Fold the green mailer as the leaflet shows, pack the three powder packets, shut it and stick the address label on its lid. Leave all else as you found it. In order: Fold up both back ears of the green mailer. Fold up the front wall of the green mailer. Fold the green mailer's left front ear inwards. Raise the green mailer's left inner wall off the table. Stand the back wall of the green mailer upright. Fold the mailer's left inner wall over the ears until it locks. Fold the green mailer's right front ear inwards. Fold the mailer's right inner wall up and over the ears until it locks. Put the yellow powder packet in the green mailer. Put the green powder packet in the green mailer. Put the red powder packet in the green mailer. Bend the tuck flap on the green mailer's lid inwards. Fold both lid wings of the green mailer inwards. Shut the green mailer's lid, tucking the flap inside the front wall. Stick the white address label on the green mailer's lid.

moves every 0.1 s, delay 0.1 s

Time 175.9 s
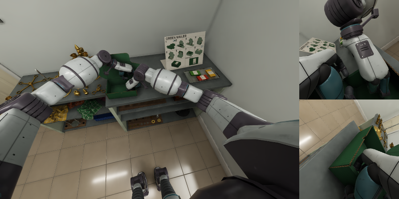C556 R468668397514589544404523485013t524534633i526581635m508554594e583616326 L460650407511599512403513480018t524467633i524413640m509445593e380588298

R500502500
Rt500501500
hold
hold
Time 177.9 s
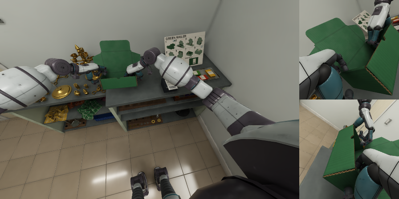C556 R469639394491599513401490510022t524531634i526582635m508565598e591613325 L410633388517598510453517413031t522472634i530396640m509445593e344573258

R525499504497518506500t500510495m502482492 L448493494498478493500i495531491e487489470
R519497500497519507500t501511495m501488495 L462491493499479492500i498514495
R512501497497518504500t500507497m501494497 L471492492499481493500i499499501
R511503498497518501500m500496498 L470493492498481494500i499494502
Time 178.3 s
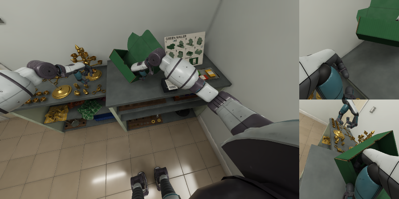C556 R477638395491599510407488535005t525539630i526582635m509547590e597615321 L393629385523596514480518404013t524468633i527422633m509445593e339569247

R510503500497518499500t499502499i500499500m500500501 L471493493498483494500
R510503500498518498500t498501500m500501500 L481495496499490497500
R511503499498519497500t498500500i499500500m500502501
R513503499498519497500t498499501m500503500 L501500500500499500500
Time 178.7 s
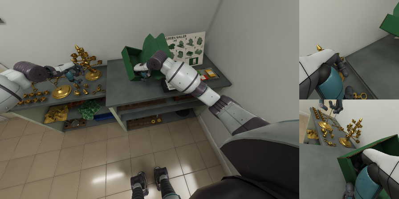C556 R483639394494600508420491559005t525539631i526581635m509547591e599618317 L383626383526595516501517401016t524467633i526417635m509445593e336567239

R513503500498518497500t498499501m500503500
R512502500498518498500t498499501m500503500
R510501500498517498500m499503500 L500501500
R510501499497517498500t497500500m499503500
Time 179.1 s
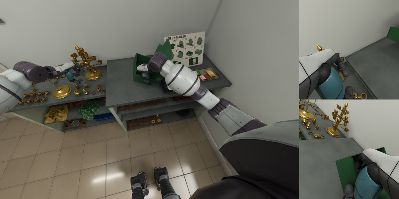C556 R488640394498600505439495579011t525535633i526582635m509552592e598621314 L383626383526595517501517401016t524467633i526417635m509445593e336567239

R510500499497516498500m500503501
R509499500498513499500
R507498500499510499500m500501501
Rt499502499m500500501
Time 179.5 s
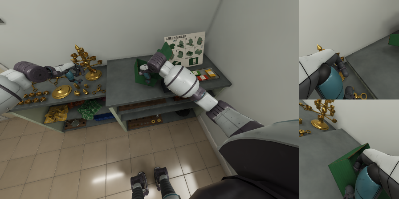C556 R492640394500600500458500591014t523534634i526582635m509556593e596624312 L383626383526595517501517401016t524467633i526417635m509445593e336567239

R500500500500501500500t500502499
R500501500t501500500m500499500
Rt502499500
hold
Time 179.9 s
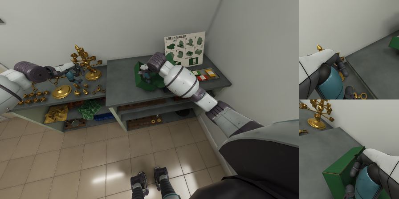C556 R493640394500600500461500592012t523535633i526582635m508555593e596624312 L383626383526595517501517401016t524467633i526417635m509445593e336567239

hold
R500499500 L500499500
R499498500 L500498500
hold
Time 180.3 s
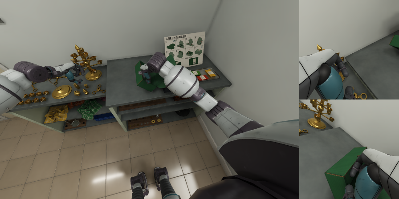C556 R493639394500600500460500592013t524535633i526582635m508555593e596624312 L383626383526595517501517401016t524467633i526417635m509445593e336567239

L500499500
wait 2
R501498494500508500500t500498500i500502500
R502497489500515500500
R501504490500515500500e493509495
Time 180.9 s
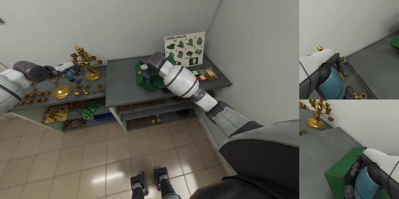C556 R493639393499600500465500594014t524534633i526582635m508555593e595625311 L383626383526595517501517401016t524467633i526417635m509445593e336566239

R500512494500512500500
R499517497500508499500
R499517500500505499500t500501500i500498500
R499518500500504500500t500505500i500495500
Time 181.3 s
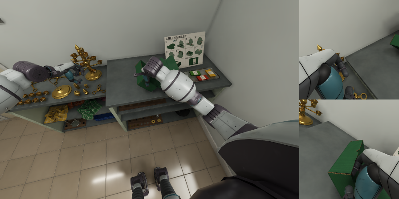C556 R493643389499600500482500598016t524533633i526584635m508555593e592629309 L383625383526595517501517401016t524467633i526417635m509445593e336566239

R500517500500503500500
R500510500i501495500
Ri501495500
Rt500501500i501495500
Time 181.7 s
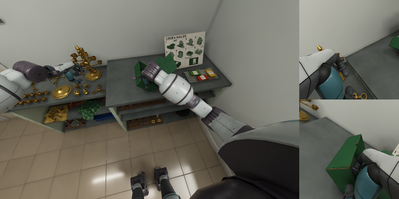C556 R493649390499600500486500599009t524537633i526579635m508555593e591631306 L383625383526595517501517401016t524467633i526417635m509445593e336566239

Rt500502500i500495500
Rt500502500i500495500
Rt500504500i500495500
Rt500504500i501495500
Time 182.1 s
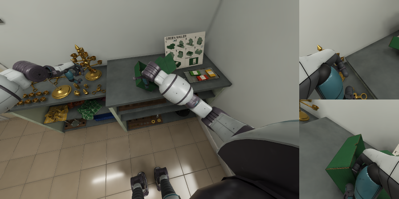C556 R493649390499600500486500599004t524539633i527573635m508555593e591631306 L383625383526595517501517401016t524467633i526417635m509445593e336566239

Rt500504500i500501500
Rt500499500i500499500
Rt500503498i500496498m500500499
R499501500t501506497i502491496m500499496
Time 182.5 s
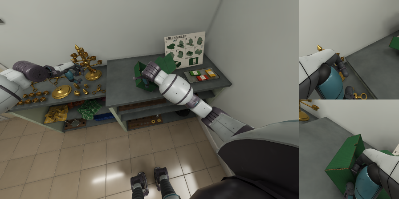C556 R493649390499600500486500599000t524542633i527571636m508555593e591631306 L383625383526595517501517401016t524467633i526417635m509445593e336566239

R494503499501500497500t501510495i502490494
R489505498501500493500i502491495m500500496
R486506497501500492500t501510496i502490495m500500496
R486507497502499492500m500500496
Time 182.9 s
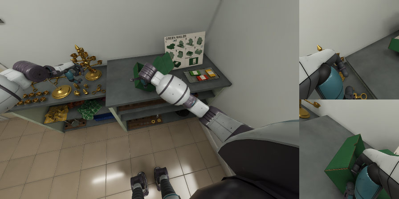C556 R490651389506600501486500599000t525543632i528568635m508554588e588631308 L383625383526595517501517401016t524467633i526417635m509445593e336566239

R487508497501499492500m500500496
R488509498501500492500m500500496
R488510499501500492500
R488511498501500492500m500500496
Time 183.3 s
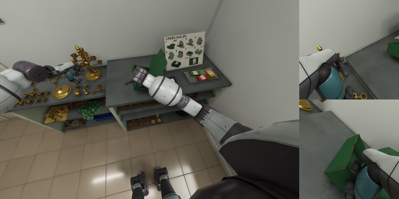C556 R485654388517598503486499599000t525543633i529568635m508554583e580631311 L383625383526595517501517401016t524467633i526417635m509445593e336566239

R489510499501500493500e486497507
R489511498500499493500
R491511499500499493500m500502498
R492512498501500493500 L500501500
